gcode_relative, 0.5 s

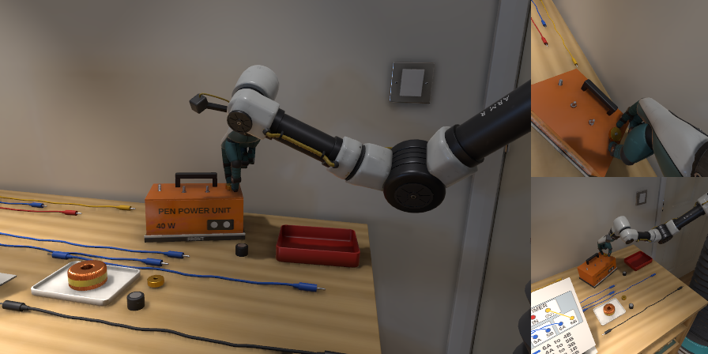R 495 -561 927, 2 1 -100, 29 -96 0, 17, tips 15 25 124, 15 69 126, 6 44 66, -10 42 58, -22 41 52. Base. Camera 454 263 1138, -3 -97 -23, -100 3 3

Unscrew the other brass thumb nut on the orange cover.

G91 G1 X0.8 Y0.2 Z-0.6 A-0.1 B-0.1 C-47.1 S16.7
M100 (index) -0.9 -0.8 0.1
M100 (middle) 0.1 0.5 4.0
M100 (ring) 0.2 -1.0 5.1
M100 (little) -0.7 0.0 4.0
